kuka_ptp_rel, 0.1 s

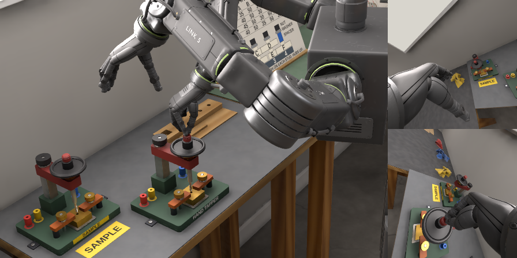R joints 110 16 -109 121 61 -63 89, 425 63 228, 0 0 -100, 89 46 0, 0, tips 13 34 104, 20 41 105, 6 40 105, -8 35 52, -18 34 47. L joints 165 67 -130 113 101 -81 40, 442 311 471, 0 0 -100, -100 0 0, 81, tips 13 10 103, 18 -89 104, 3 -90 105, -11 -90 102, -24 -88 86. Torso joints 799. Base. Camera 3 1350 1010, 26 -83 -50, -96 -26 -7

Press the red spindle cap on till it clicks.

R: GRIP(21.0)
R: SET_thumb({thumb_x 0.4, thumb_y -6.2, thumb_z -0.3})
R: SET_index({index_x -0.7, index_y 5.4, index_z -0.5})
R: SET_middle({middle_x -0.9, middle_y 7.2, middle_z 0.3})
R: SET_ring({ring_x 0.0, ring_y 0.0, ring_z 1.2})
R: SET_little({little_x -0.1, little_y 0.0, little_z 1.2})
